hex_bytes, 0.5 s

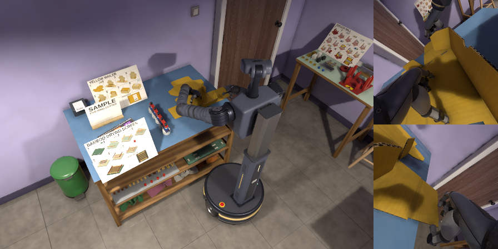R 370 1573 1800, 10 96 25, -32 -21 92, 32, tips 15 14 108, 16 79 109, 6 44 74, -10 40 66, -21 39 60. L 80 1564 1701, 1 100 3, -77 3 -64, 70, tips 14 13 121, 15 -102 125, 6 -43 74, -10 -40 66, -22 -39 59. Base. Camera 2397, 0 74 67, 100 0 0

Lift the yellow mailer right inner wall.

8048607B4800800800AAF8008008008008008008008008008008008008008008008008008008008008006BC7EB800806800800800800800800800800800800800800800800800
